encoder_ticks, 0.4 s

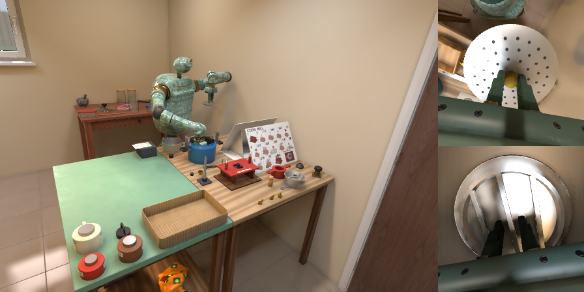R joints 83 54 -92 83 -116 79 -56, 539 -342 22, 6 11 -99, 89 -46 0, 25. L joints 121 37 -83 130 154 -115 121, 331 119 303, 0 0 -100, 20 98 0, 21. Torso joints 281. Base. Camera 1362 -1714 782, -41 82 -39, 88 47 6
2988,2668,997,2996,725,2944,1411,25,3427,2472,1098,3528,3795,745,3424,21,281,0,0,2048

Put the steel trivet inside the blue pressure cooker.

3067,2699,1001,3050,722,3036,1396,25,3428,2472,1099,3527,3796,744,3424,0,282,0,0,2048
